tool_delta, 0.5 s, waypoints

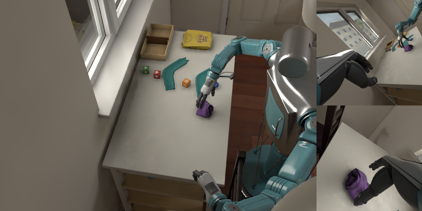R 184 1342 1143, -3 100 -2, -68 -4 -74, 96, tips 15 -12 123, 21 103 125, 4 106 125. L 97 1127 554, -23 86 45, 40 51 -77, 27, tips 15 -26 124, 21 -67 125, 4 -68 125. Base. Camera 1423, -4 77 64, 100 6 0

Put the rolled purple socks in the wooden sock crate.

R507508500501500490500t500500501i500503499m500500500 L491506491499500500500t500500500i500500500m500501500 B500500500
